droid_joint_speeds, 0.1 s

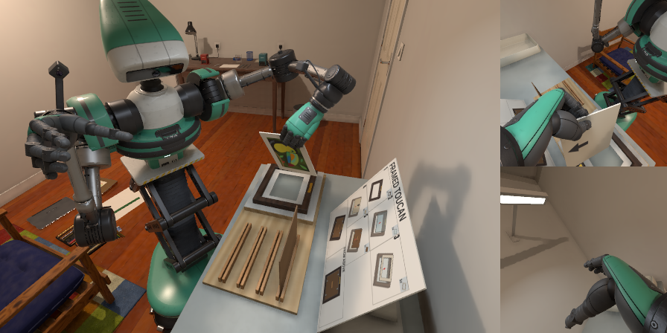R joints 45 17 10 139 15 -80 76, 508 -250 1288, 83 54 -12, 55 -76 35, 96, tips 15 -12 123, 21 106 124, 4 106 125, -13 107 122, -28 104 102. L joints 129 51 -114 79 -35 100 143, 438 233 1090, -56 12 -82, -14 96 23, 0, tips 16 -39 124, 22 -52 126, 3 -49 124, -12 -46 121, -27 -49 109. Torso joints 225. Base. Camera 922 -287 1463, -65 51 -56, 64 77 -4

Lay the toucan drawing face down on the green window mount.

[0.00, 0.00, 0.00, 0.00, 0.00, 0.00, 0.00, 0.00, 0.000, 0.000, 0.000, 0.000, 0.000, 0.000, 0.000, 0.000, 0.000, 0.000, 0.000, 0.000, 0.000, 0.000, 0.000, -0.12, 0.08, -0.22, -0.05, -0.12, 0.03, 0.34, 1.00, 0.000, 0.000, 0.000, 0.000, 0.000, 0.000, 0.000, 0.000, 0.000, 0.000, 0.000, 0.000, 0.000, 0.000, 0.000, 0.000, 0.000, 0.000, 0.00]
